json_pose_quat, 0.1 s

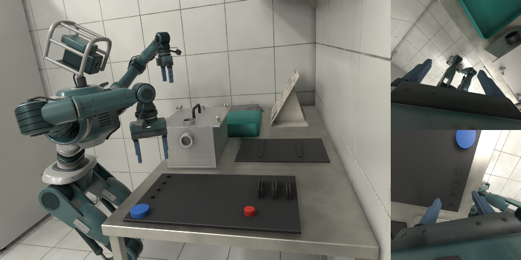R 408 -339 130, 0 0 -100, -95 -30 0, 74. L 327 330 302, 0 0 -100, 49 -87 0, 110. Base. Camera 702 -1213 464, -16 95 -27, 99 14 -10
{"right": {"position": [0.408, -0.339, 0.130], "rotation": [0.001, -0.807, 0.590, 0.002], "gripper": 0.074}, "left": {"position": [0.327, 0.330, 0.302], "rotation": [0.002, 0.967, 0.255, -0.001], "gripper": 0.110}, "base": [0.000, 0.000, 0.000]}

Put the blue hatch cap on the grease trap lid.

{"right": {"position": [0.405, -0.392, 0.099], "rotation": [-0.002, -0.761, 0.649, -0.001]}}
